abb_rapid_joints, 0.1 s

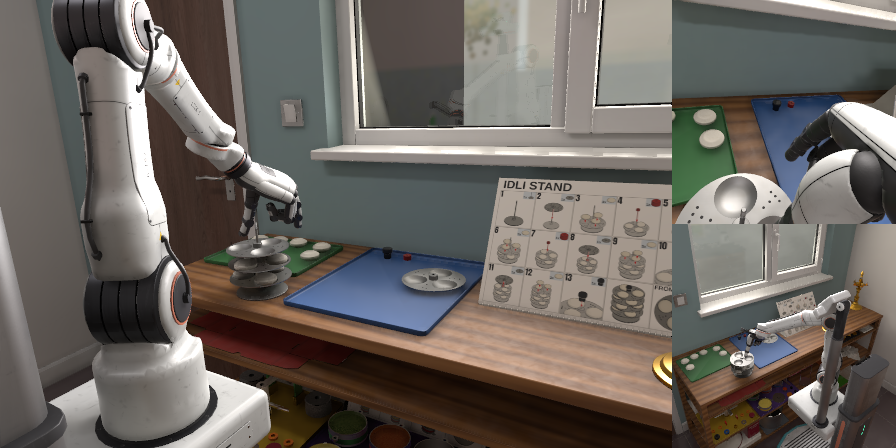R joints -30 -2 122 -59 41 97, 587 212 998, 22 30 -93, 80 -60 0, 77, tips 22 -1 179, 22 134 179, 9 62 105, -14 57 94, -30 55 85. Torso joints 461. Base. Camera -337 -601 1312, 80 54 -25, 54 -84 -6
MoveAbsJ [-29.5,-1.6,121.7,-58.7,41.2,97.2], vmax, fine, tool0;
g_MoveTo 77.3;
Set_thumb [21.7,-0.8,178.6];
Set_index [21.5,133.9,178.7];
Set_middle [8.9,61.7,105.4];
Set_ring [-13.7,56.5,93.7];
Set_little [-30.0,55.4,85.0];
Set_torso [460.7];
Set_base [0.0,0.0,0.0];

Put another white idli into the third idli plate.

MoveAbsJ [-24.7,3.0,116.9,-57.3,41.2,93.7], vmax, fine, tool0;
g_MoveTo 73.6;
Set_thumb [21.7,-0.3,176.4];
Set_index [21.5,125.9,177.7];
Set_middle [8.9,61.6,105.4];
Set_ring [-13.8,56.4,93.2];
Set_little [-30.1,55.2,84.4];
